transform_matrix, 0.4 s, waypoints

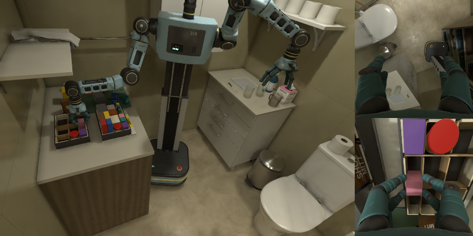R 327 -558 72, 0 1 -100, 45 -89 -1, 28, tips 19 -21 131, 19 23 131, -19 23 131, -19 -22 131. L 326 465 459, 0 0 -100, 0 -100 0, 112, tips 19 66 131, 19 -66 131, -19 -66 131, -19 66 131. Base. Camera 1163 -89 863, -77 8 -64, 0 99 13
right matrix: 0.894 0.447 0.003 0.327 0.447 -0.894 0.010 -0.558 0.007 -0.007 -1.000 0.072; gripper: 0.028; thumb: 0.019 -0.021 0.131; index: 0.019 0.023 0.131; middle: -0.019 0.023 0.131; ring: -0.019 -0.022 0.131
left matrix: 1.000 0.000 -0.002 0.326 0.000 -1.000 -0.001 0.465 -0.002 0.001 -1.000 0.459; gripper: 0.112; thumb: 0.019 0.066 0.131; index: 0.019 -0.066 0.131; middle: -0.019 -0.066 0.131; ring: -0.019 0.066 0.131
base: 0.000 0.000 0.000

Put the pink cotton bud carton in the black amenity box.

right matrix: 0.897 0.441 0.000 0.326 0.441 -0.897 -0.001 -0.557 -0.001 0.001 -1.000 0.064; gripper: 0.013; thumb: 0.019 -0.016 0.130; index: 0.019 0.015 0.129; middle: -0.019 0.014 0.128; ring: -0.019 -0.016 0.129
left matrix: 1.000 0.000 -0.001 0.326 0.000 -1.000 -0.001 0.465 -0.001 0.001 -1.000 0.459
